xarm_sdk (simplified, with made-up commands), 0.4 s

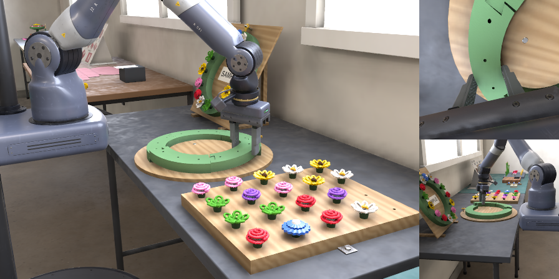R 450 -308 46, 7 12 -99, -51 86 7, 45. Base. Camera -91 -1260 396, 40 87 -29, 90 -43 -2
arm.set_servo_cartesian([449.7, -307.9, 46.4, 176.1, 7.2, -149.6])
arm.set_gripper_position(350)
base.move(0.0, 0.0, 0.0)

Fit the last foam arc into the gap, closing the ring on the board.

arm.set_servo_cartesian([450.0, -305.9, 37.4, 178.6, 2.7, -149.4])
arm.set_gripper_position(347)
